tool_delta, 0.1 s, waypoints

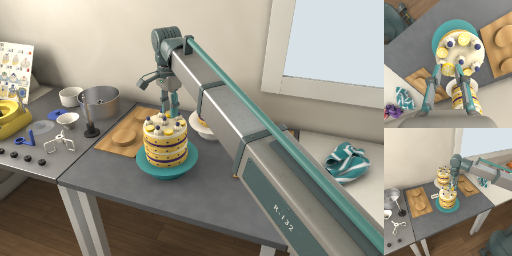R -75 479 818, -1 100 0, -66 0 75, 30. Base. Camera 1523, -1 56 83, 100 1 0

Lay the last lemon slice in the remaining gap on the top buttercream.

R508579513500500489499 B500500500
